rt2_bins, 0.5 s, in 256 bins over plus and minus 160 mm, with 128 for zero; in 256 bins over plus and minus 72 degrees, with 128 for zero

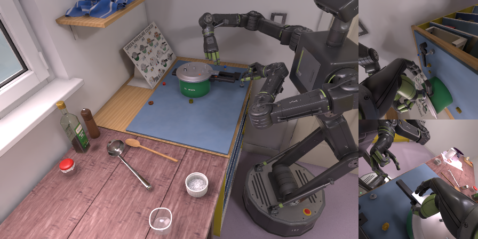R 441 -317 199, -17 1 -98, 4 100 1, 35, tips 15 23 124, 23 73 126, 7 74 125, -10 40 66, -21 39 59. L 304 -218 141, 85 -30 -44, 41 90 18, 49, tips 15 -15 124, 24 -78 126, 6 -79 125, -10 -40 66, -22 -39 60. Base. Camera 649 896 877, 2 -74 -67, -100 4 -7

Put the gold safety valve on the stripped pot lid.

0 106 88 79 128 116 189 152 127 125 128 128 130 128 128 130 128 128 128 128 128 128 128 122 132 123 130 113 125 126 128 128 128 128 128 128 128 128 128 128 128 128 128 128 128 128 128 128
